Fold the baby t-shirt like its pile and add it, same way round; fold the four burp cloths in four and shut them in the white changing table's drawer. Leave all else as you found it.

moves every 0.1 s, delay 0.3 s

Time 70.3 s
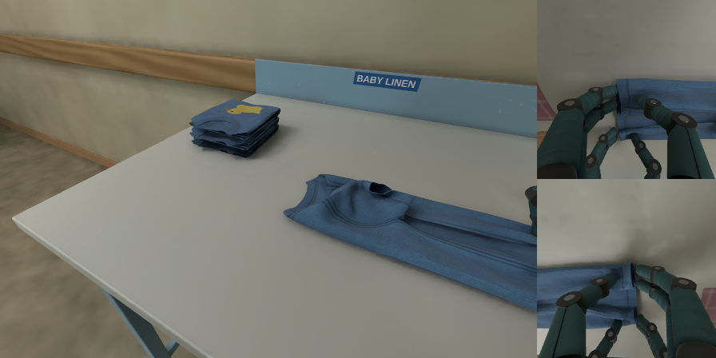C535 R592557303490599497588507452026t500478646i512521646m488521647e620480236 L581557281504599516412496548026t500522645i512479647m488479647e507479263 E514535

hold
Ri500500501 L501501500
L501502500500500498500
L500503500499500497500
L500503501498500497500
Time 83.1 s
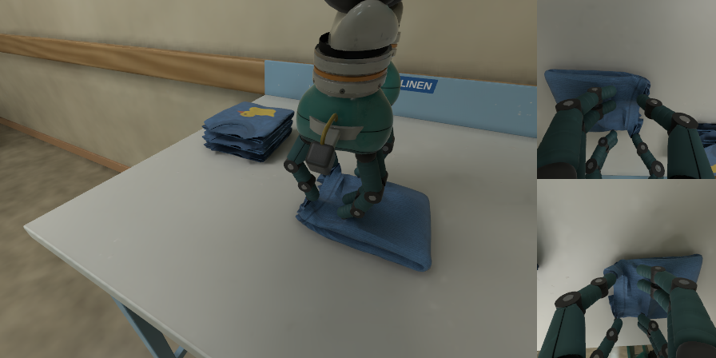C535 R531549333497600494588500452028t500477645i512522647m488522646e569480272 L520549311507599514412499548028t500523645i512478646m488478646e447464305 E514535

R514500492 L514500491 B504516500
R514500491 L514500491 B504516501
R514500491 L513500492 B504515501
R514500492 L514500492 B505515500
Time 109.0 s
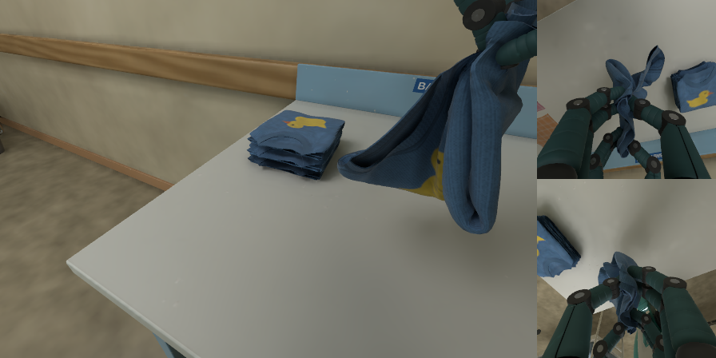C535 R555503313492600494559500420000t500495641i512509644m488510645e604456256 L539503300510599507440500580000t500505642i512490645m488491645e459444300 E514535

R489500500500518500500 L484500512500518500500
R490500500500518500500 L486500512500518500500
R490500499500518500500 L487500512500518500500
R490500499500517500500 L488500511500517500500
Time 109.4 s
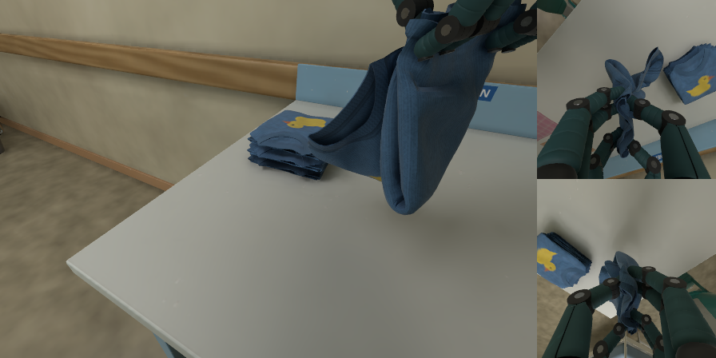C535 R549503314491599497536500407000t500495641i512509644m488510645e602455258 L530503306511599504464500593000t500505641i512490645m488491645e449446302 E514535

R490500499500516500500m500479490 L488500511500516500500
R491501499501515499500 L490500510500515500500
R491501499501514499500 L491500509500514500500
R492500499500513500500i500482491 L492500508500513500500
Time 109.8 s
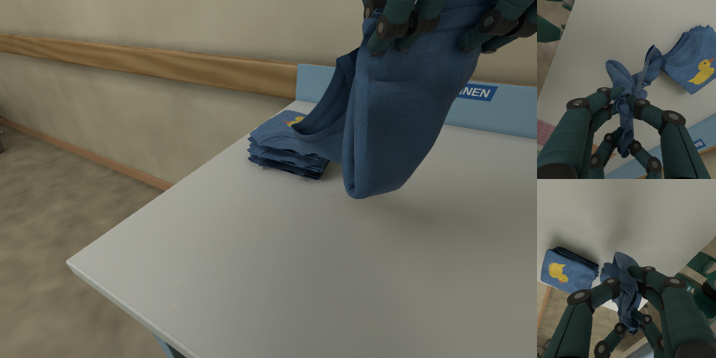C535 R544503314490599499509500400000t500495641i512509644m488510645e600455259 L524503311512599501490500600000t500505641i512490645m488491645e443448303 E514535

R492500499500511500500 L493500507500512500500
R494500499500509500500 L495500506500509500500
R495499499500507500500 L496500505500507500500
R497499500500505500500 L497500503500505500500
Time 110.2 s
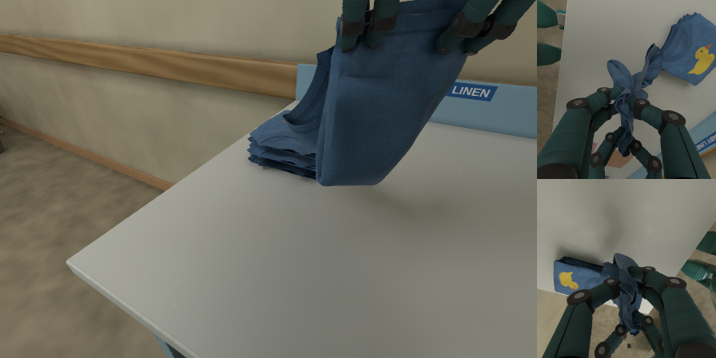C535 R541503313490600501488500401000t500495641i512509644m488510645e599454260 L520503315512599498512500599000t500505641i512490645m488491645e440450304 E514535

R498500500500504500500 L498500502500503500500
hold
hold
R500500500
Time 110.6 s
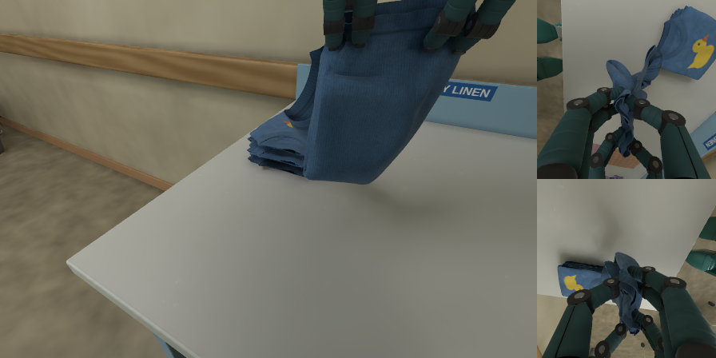C535 R538503313490600502477500403000t500495641i512509644m488509645e598454261 L518503317512599497523500597000t500505641i512490645m488491645e438450304 E514535

hold
hold
hold
hold
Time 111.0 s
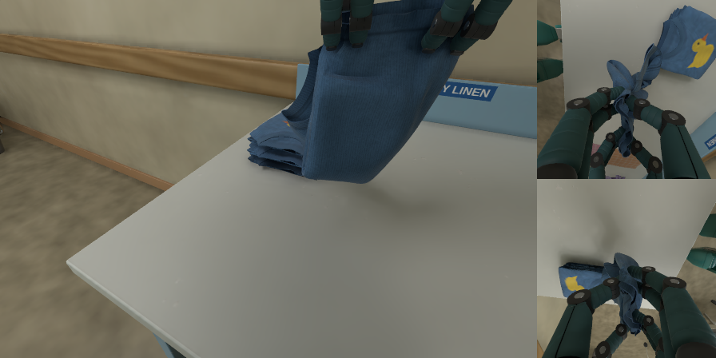C535 R538503313490600502475500403000t500495641i512509644m488509645e598454261 L518503317512599497524500597000t500505641i512490645m488491645e438451304 E514535

hold
hold
hold
hold
hold
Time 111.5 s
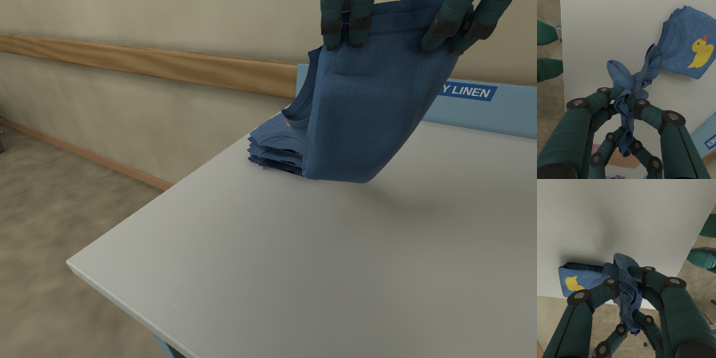C535 R538503313490600502475500403000t500495641i512509644m488509645e598454261 L518503317512599497524500597000t500505641i512490645m488491645e438451304 E514535

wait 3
R499501500500500501500 L500499500500501501500
R498502500501500503500 L500499500501501502500
R499504500502500506500 L501499500501500503500
R500505500502500508500 L501498500501500504500
R500506500502500510500 L501498500501500505500
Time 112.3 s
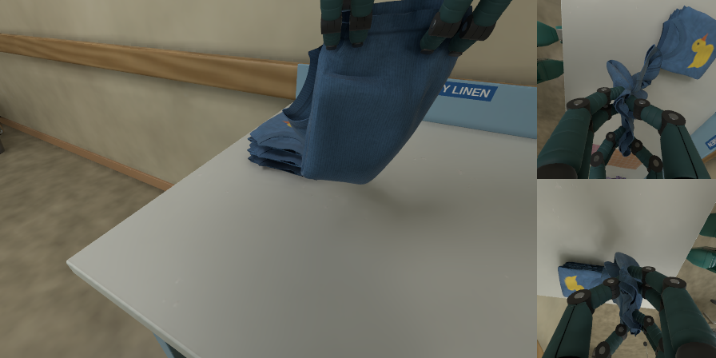C535 R538504313489599502475500403000t500495641i512509644m488509645e598454261 L518503317511599497525500597000t500505641i512490645m488491645e439450304 E514535

R500508500503500512500 L501497500502500506500
R499509500504500513500 L501497500502500507500
R498509500504500514500 L501497500502500508500
R496510500504500516500 L501497499502500508500
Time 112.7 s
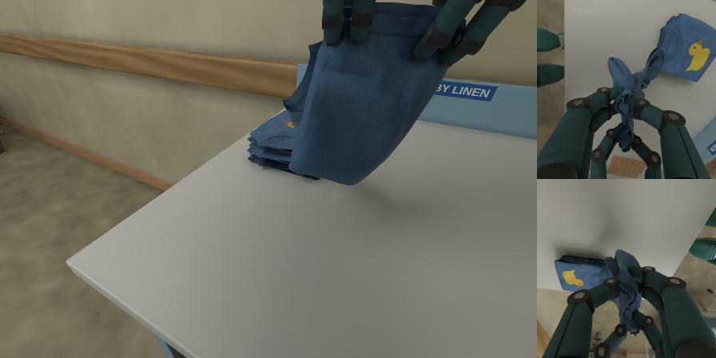C535 R537506313477597506475500403000t500495641i512509644m488509645e602458258 L518503317504600499525500597000t500505641i512490645m488491645e442449303 E514535

R496511501503500516500 L501497499502500508500
R495510501504500516500 L501497500503500509500
R494509501504500516500 L501496500503500509500
R493509501504500516500 L501496500502500508500
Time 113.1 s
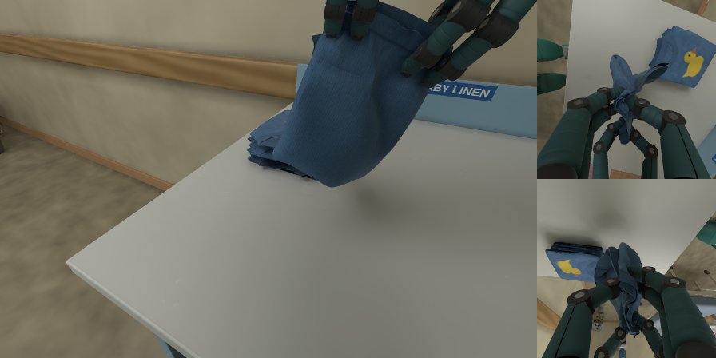C535 R536510313456589511475500403000t500495641i512508644m488509645e610466252 L518501317493600501525500597000t500505641i512491645m488491645e448446302 E514535

R493508502504500515500 L500497500502500508500
R493506502504500514500 L500498500502500507500
R493505501503500513500 L501497500502500507500e514491494
R494505501502500511500 L501498500502500506500
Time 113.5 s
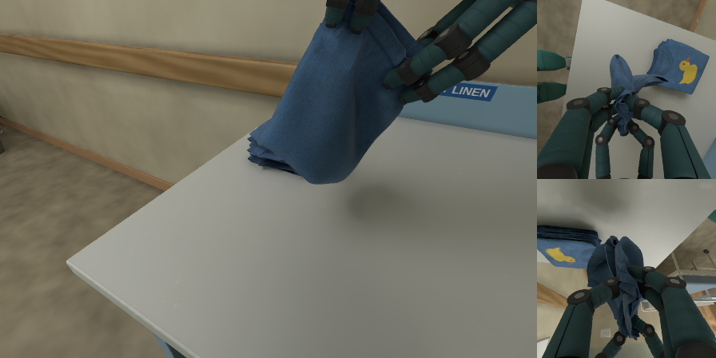C535 R533513314436575516475500403000t500495641i512508644m488509645e614476246 L518500317480598505525500597000t500505641i512491645m488491645e456444301 E514535

R495504501502500509500 L501498499501500505500e510491494
R496502501502500506500 L500499500501500503500
R497502500501500504500 Le504492496
L500500500500500501500
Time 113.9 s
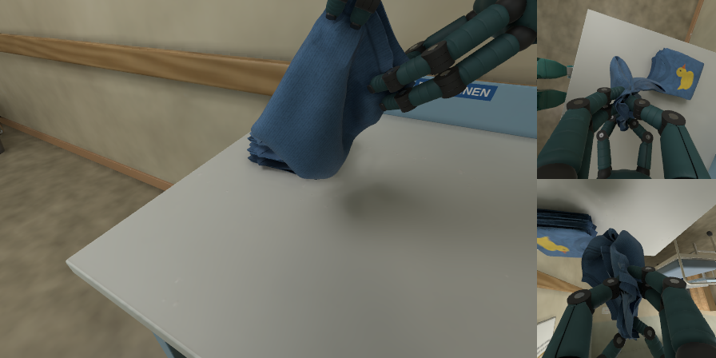C535 R530515315424562519475499403000t500495641i512508644m488509645e615485242 L518499317471595507525500597000t500505641i512491645m488491645e462441298 E514535

L500499500
hold
R500500500
hold
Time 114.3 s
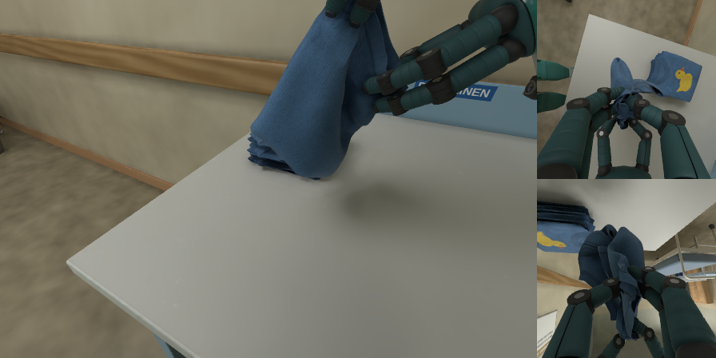C535 R529515315421558520475500403000t500495641i512508644m488509645e615488241 L518498317468594508524500597000t500505641i512491645m488491645e464438297 E514535

hold
B501504498
B502511494
B503519489
B504525486
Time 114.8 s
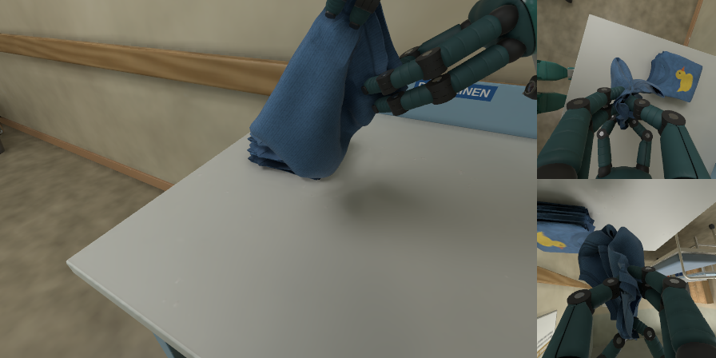C535 R529515315421558520475500403000t500495641i512508644m488509645e615488241 L518498317468594508524500597000t500505641i512491645m488491645e464438297 E514535

B505530484
B506532482
B507533481
B506531482
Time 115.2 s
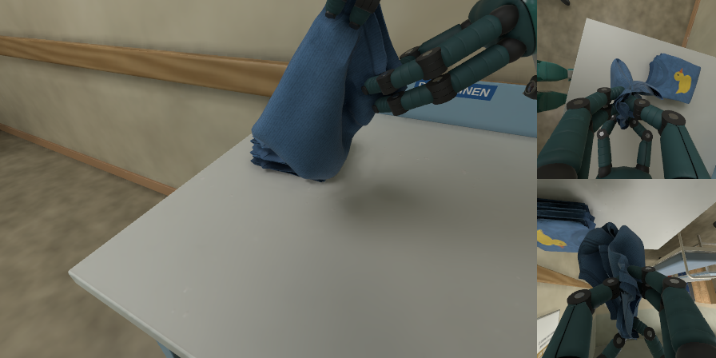C535 R529515315421558520475500403000t500495641i512508644m488509645e615488241 L518498317468594508524500597000t500505641i512491645m488491645e464438297 E514535

B505528484
B504523487
B503518490
B502511494
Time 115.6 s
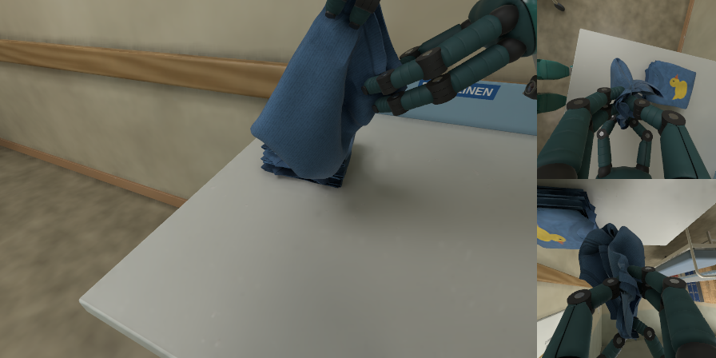C535 R529515315421558520475500403000t500495641i512508644m488509645e615488240 L518498317468595508524500597000t500505641i512491645m488491645e464438296 E514535

hold
hold
B500500500
B500502499
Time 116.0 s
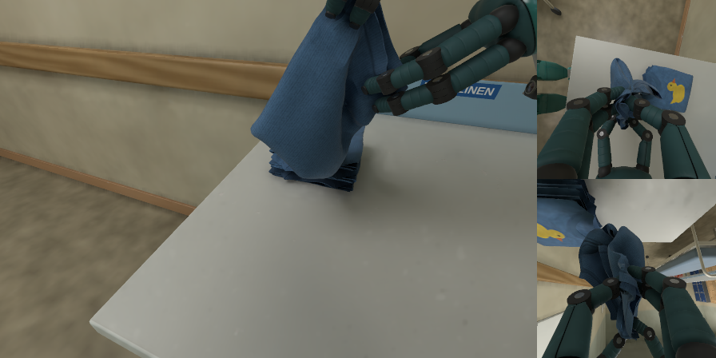C535 R529515315421558520475500403000t500495641i512508644m488509645e615488240 L518498317468595508524500597000t500505641i512491645m488491645e464438296 E514535

B501504498
B501505497
B501506497
B501506497
